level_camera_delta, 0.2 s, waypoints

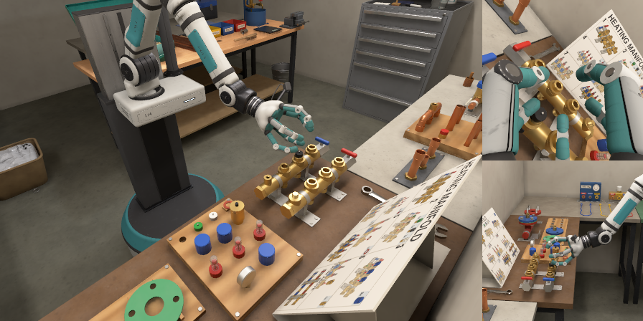R 152 440 675, 77 31 -55, -61 14 -78, 65, tips 0 -40 147, 38 -12 147, 24 33 147, -24 33 146, -38 -13 146. Base. Camera 585, -3 61 79, 100 5 0

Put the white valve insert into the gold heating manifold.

R500477501500500500499t500500500i499500500m500500500r500501500l500500500 B500500500
